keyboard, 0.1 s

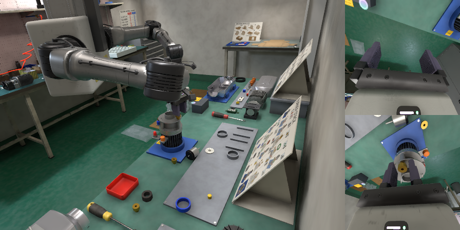R -5 428 881, 1 100 0, -72 1 -69, 29. L -10 405 1193, 0 100 0, -40 0 -92, 94. Base. Camera 637, -4 45 89, 100 8 0

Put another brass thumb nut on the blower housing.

R> a4 r3 s10 q5 z9
